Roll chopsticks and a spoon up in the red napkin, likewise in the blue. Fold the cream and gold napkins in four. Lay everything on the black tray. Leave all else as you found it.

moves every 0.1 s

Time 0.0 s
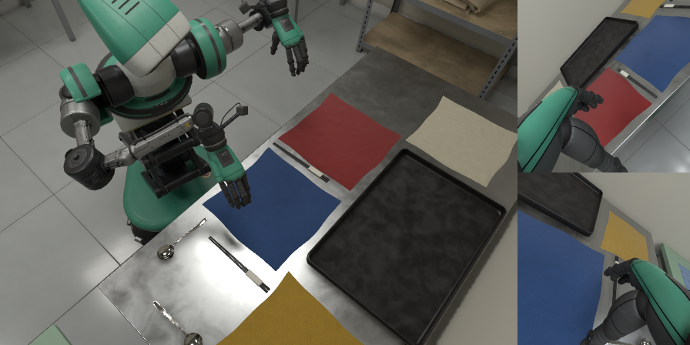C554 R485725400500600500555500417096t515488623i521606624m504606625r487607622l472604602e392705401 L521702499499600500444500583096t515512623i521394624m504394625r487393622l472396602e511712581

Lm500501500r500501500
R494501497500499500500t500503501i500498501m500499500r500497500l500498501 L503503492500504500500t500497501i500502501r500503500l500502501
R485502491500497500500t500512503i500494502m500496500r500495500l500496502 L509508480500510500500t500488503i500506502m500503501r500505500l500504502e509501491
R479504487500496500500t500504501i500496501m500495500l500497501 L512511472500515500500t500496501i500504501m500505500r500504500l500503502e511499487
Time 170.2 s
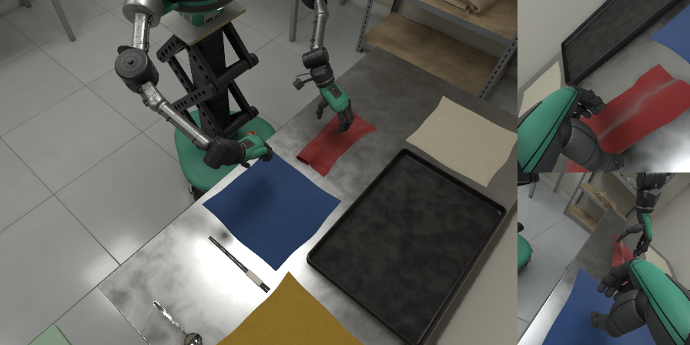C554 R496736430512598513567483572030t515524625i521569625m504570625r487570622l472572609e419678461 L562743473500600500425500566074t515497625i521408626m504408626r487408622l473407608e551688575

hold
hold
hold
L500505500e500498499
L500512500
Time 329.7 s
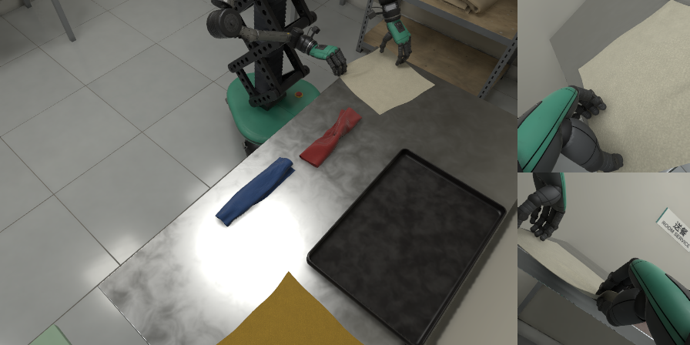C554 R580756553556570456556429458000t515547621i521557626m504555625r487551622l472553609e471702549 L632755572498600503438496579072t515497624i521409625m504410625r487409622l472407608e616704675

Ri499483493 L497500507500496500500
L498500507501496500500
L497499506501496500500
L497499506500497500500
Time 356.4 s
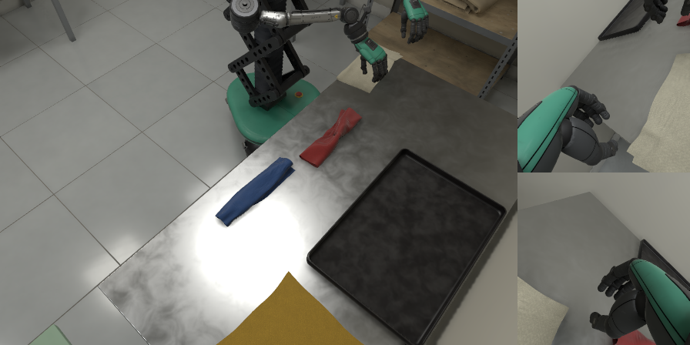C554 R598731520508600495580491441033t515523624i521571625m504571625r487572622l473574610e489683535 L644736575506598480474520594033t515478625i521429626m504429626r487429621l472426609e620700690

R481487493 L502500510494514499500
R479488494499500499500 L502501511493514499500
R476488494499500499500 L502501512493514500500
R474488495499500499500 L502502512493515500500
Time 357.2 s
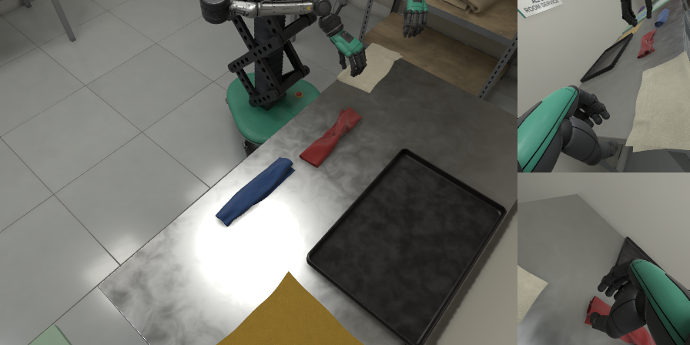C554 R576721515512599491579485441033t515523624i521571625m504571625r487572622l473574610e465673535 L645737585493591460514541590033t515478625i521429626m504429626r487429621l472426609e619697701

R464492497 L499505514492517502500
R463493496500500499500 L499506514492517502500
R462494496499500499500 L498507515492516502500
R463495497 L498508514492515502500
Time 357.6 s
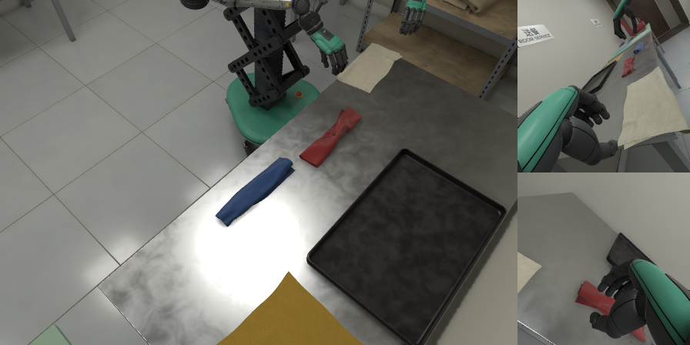C554 R560718513514599490579483441033t515523624i521571625m504571625r487572622l473574610e449663540 L643740591479585453533552579033t515478625i521429626m504429626r487429621l472426609e616702698

R476497498 L498505509495510501500
R492499499
hold
hold
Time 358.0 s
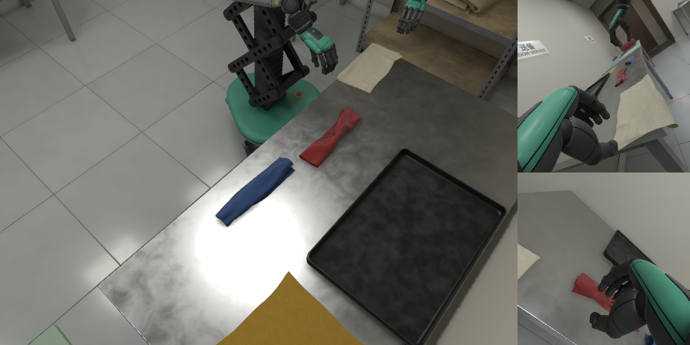C554 R554717513514599490579483441033t515523624i521571625m504571625r487572622l473574610e445658543 L642741593474583451540556573033t515478625i521429626m504429626r487429621l472426609e616703696

hold
L499505496502503499500t500502500i500498500m500498500r500498500l500499500
L497511491503506498500
L496513489503506498500t500504500i500496500m500496500r500495500l500496500
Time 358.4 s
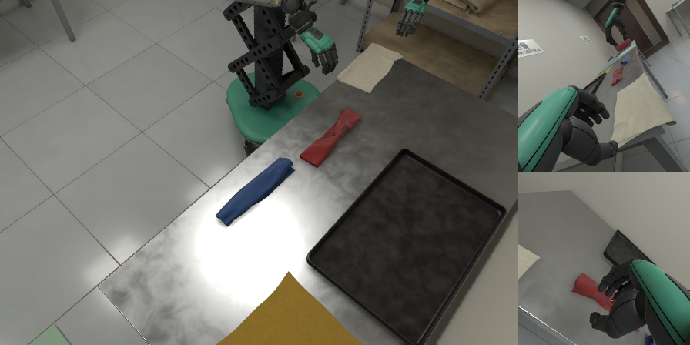C554 R554717513514599490579483441033t515523624i521571625m504571625r487572622l473574610e445658543 L642743592472584454543554572036t515479625i521428626m504428626r487427621l472426609e617703692

L496512490503506498500t500501500i500499500m500499500r500498500l500498500
L496512491502505498500t500505500i500495500m500495500r500495500l500495500
L496511492502504499500t500501500i500499500m500499500r500499500l500499500
L496511492502504499500t500506500i500494500m500494500r500495500l500495500
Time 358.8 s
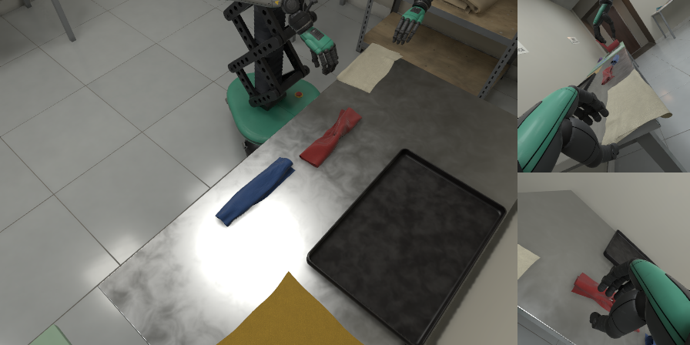C554 R554717513514599490579483441033t515523624i521571625m504571625r487572622l473574610e445658543 L640749588471587459550550571044t514482625i521424626m504424626r487423621l472421609e617703684

L496511493502503499500t501501500i500499500m500499500r500499500l500499500
L496511493501502499500t501506500i500494500m500494500r500494500l500494500
L496511494l501496500
L496511495l500496500
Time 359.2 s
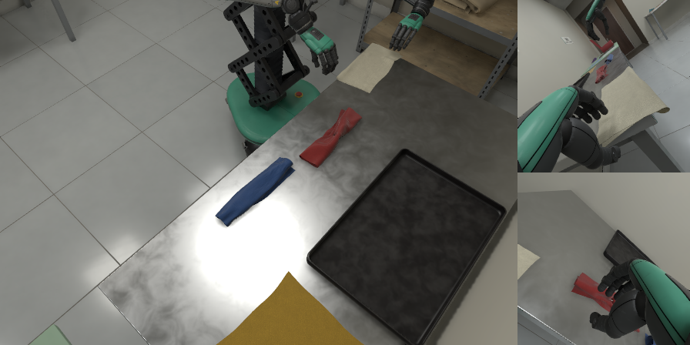C554 R554717512514599490579483441033t515523624i521571625m504571625r487572622l473574610e445658543 L638754585470588462553548570054t515488625i521418626m504418626r487418621l472416609e617704679

L496511495l500499500
L496510496
L497509497e500499496
L498508498e501499497
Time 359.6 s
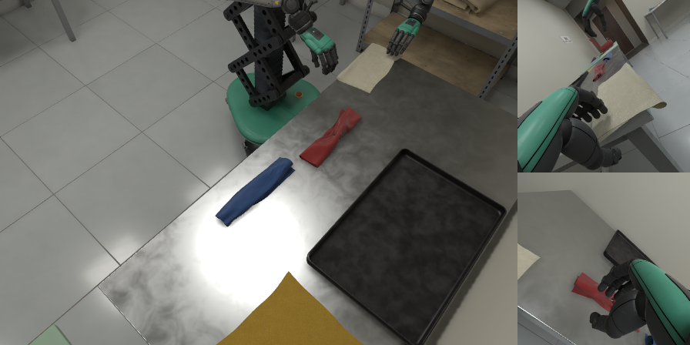C554 R554717513514599490579483441033t515523624i521571625m504571625r487572622l473574610e445658543 L637758583470588462553548570057t515489625i521417626m504417626r487417621l472415609e616704676

L500505500
L500505501
L500503500
L500502500
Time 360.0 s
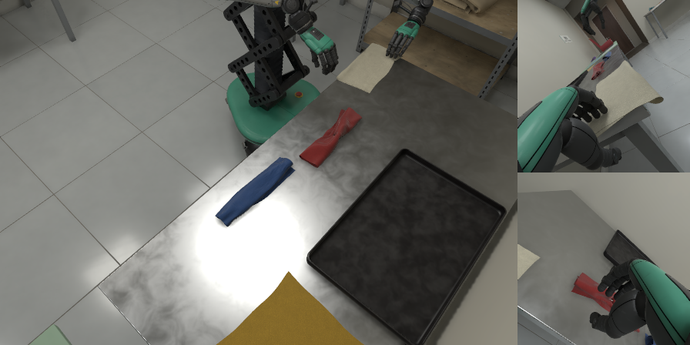C554 R554717513514599490579483441033t515523624i521571625m504571625r487572622l473574610e445658543 L637760583471588462553548570057t515489625i521417626m504417626r487417621l472415609e615704675

hold
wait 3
L500501500r500501500l500502500
L499502499t500495500i500503500m500502500r500505500l500505500
L499502499t500498500i500502500r500502500l500502500
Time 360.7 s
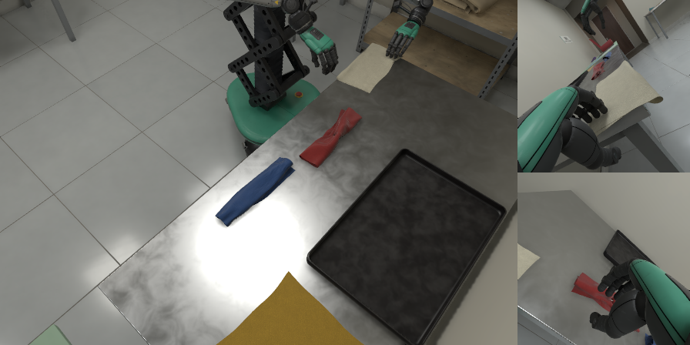C554 R554717513514599490579483441033t515523624i521571625m504571625r487572622l473574610e445658543 L637761583470587461553549569055t515487625i521418626m504416625r487419621l472418609e615704675

L500502500t500495500i500503500r500504500l500503500
L501502501500500500500t500487498i500508499m500505499r500503500l500503500
L501502502499500501500t500498500i500505500m500505500r500502500l500501500
L502502503499500501500m500505500
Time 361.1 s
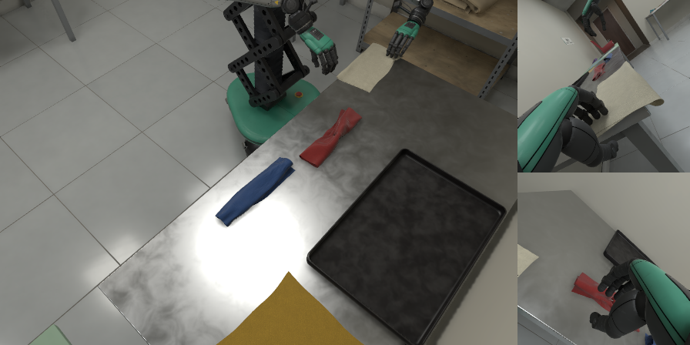C554 R554717513514599490579483441033t515523624i521571625m504571625r487572622l473574610e445658543 L637760583470586460553550569046t515480624i521420625m504419625r487422621l472420609e615705675

L503502503499500501500m500504500
Lm500505500
Li500503500m500505500
Li500503500m500505500
Li500503500m500506500
L500502501500500500500t500497500i500504500m500502500r500503500l500503500
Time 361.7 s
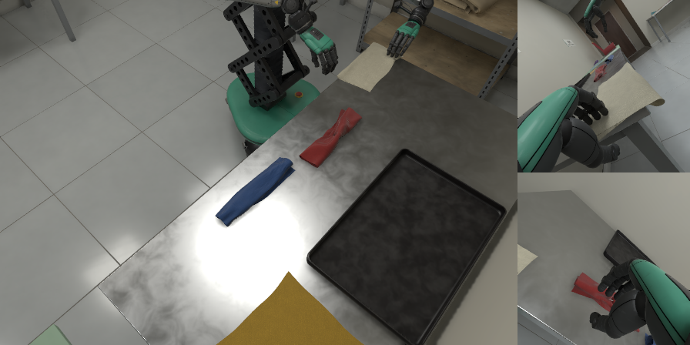C554 R554717513514599490579483441033t515523624i521571625m504571625r487572622l473574610e445658543 L637760584469586459552552568048t515484625i521421626m504420626r487422621l472420609e615705675

L501503501497500503500t500496499i500503499m500502499r500505500l500505500
L501503502493500506500t500489498i500506499m500504499l500505500
L501502501491500507500t500497500i500505500m500506500r500503500l500503500
L501500501492500507500t500498500i500507500m500507500r500505500l500505500
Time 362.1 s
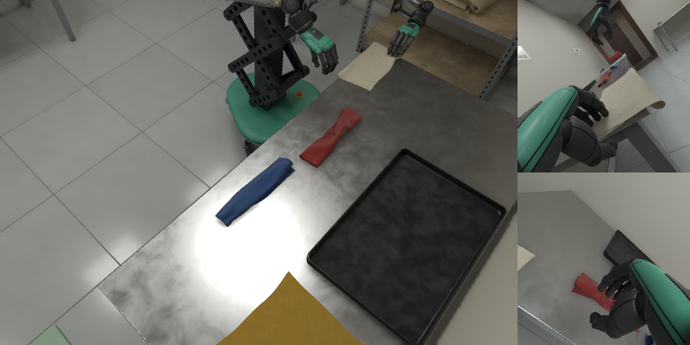C554 R554717513514599490579483441033t515523624i521571625m504571625r487572622l473574610e445658543 L637761584463579451548561563036t515476624i521425625m504424625r487427621l472425609e614705671

L501498501493500506500t500499501i500507500m500511500l500505500
L501496501494500504500t500497500m500507500r500505500l500505500
L502496502t500497500i500505500m500505500r500505500l500505500
L502497501499500501500t500496500i500504500m500505500r500505500l500505500
